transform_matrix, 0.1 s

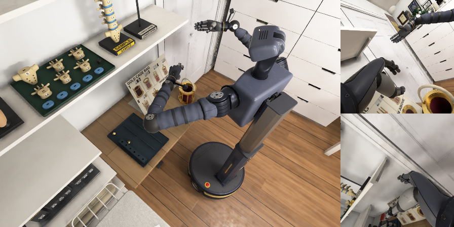R 600 -123 1340, 1 100 -4, 100 -1 -9, 96, tips 15 -12 123, 21 106 124, 4 106 125, -13 107 122, -28 104 102. L 503 120 1144, 38 -57 -73, -46 57 -69, 44, tips 15 -17 125, 24 -76 125, 7 -76 125, -10 -40 66, -21 -39 59. Base. Camera -257 742 2058, 47 -33 -82, -57 -82 0
right matrix: 0.086 0.996 0.009 0.600 0.038 -0.013 0.999 -0.123 0.996 -0.086 -0.039 1.340; gripper: 0.096; thumb: 0.015 -0.012 0.123; index: 0.021 0.106 0.124; middle: 0.004 0.106 0.125; ring: -0.013 0.107 0.122; little: -0.028 0.104 0.102
left matrix: -0.805 -0.456 0.381 0.503 -0.592 0.568 -0.572 0.120 0.044 -0.686 -0.727 1.144; gripper: 0.044; thumb: 0.015 -0.017 0.125; index: 0.024 -0.076 0.125; middle: 0.007 -0.076 0.125; ring: -0.010 -0.040 0.066; little: -0.021 -0.039 0.059
base: 0.000 0.000 0.000

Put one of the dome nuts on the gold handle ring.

right matrix: 0.086 0.996 0.009 0.601 0.038 -0.012 0.999 -0.123 0.996 -0.086 -0.039 1.340
left matrix: -0.648 -0.532 0.544 0.573 -0.754 0.548 -0.362 0.190 -0.105 -0.645 -0.757 1.102; thumb: 0.015 -0.018 0.125; ring: -0.010 -0.040 0.065
